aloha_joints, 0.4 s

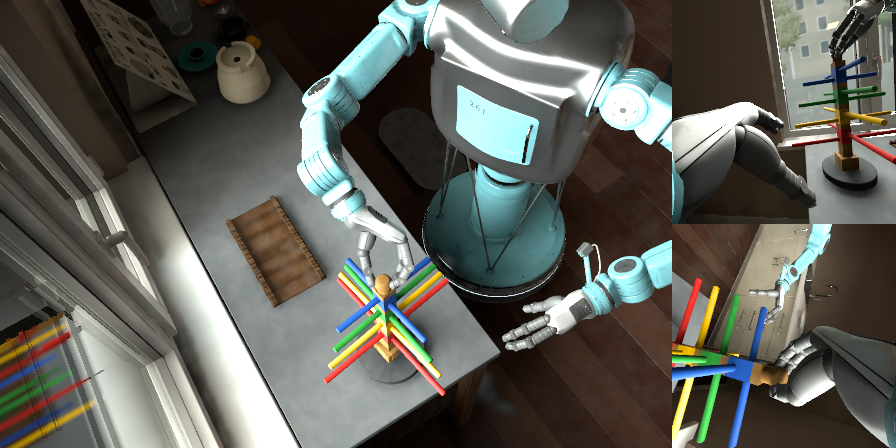R joints 98 8 -52 58 93 -70 -91, 659 46 1081, 62 36 -70, -50 87 0, 22, tips 11 27 124, 24 64 125, 6 64 124. L joints 31 81 -44 119 122 8 -15, 526 268 894, 40 -64 -65, -87 -4 -49, 96, tips 15 12 123, 21 -106 124, 4 -106 125. Torso joints 214. Base. Camera 1021 340 2094, -35 -37 -86, -58 80 -11
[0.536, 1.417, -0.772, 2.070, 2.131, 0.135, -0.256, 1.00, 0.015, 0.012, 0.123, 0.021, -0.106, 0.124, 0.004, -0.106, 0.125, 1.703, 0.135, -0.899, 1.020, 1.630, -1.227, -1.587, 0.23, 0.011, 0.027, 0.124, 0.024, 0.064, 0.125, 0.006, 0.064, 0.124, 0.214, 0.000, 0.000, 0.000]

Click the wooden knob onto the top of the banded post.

[0.536, 1.420, -0.771, 2.073, 2.132, 0.137, -0.255, 1.00, 0.015, 0.012, 0.123, 0.021, -0.106, 0.124, 0.004, -0.106, 0.125, 1.724, 0.121, -0.896, 0.992, 1.632, -1.248, -1.587, 0.08, 0.017, 0.057, 0.113, 0.021, 0.049, 0.120, 0.006, 0.053, 0.120, 0.214, 0.000, 0.000, 0.000]
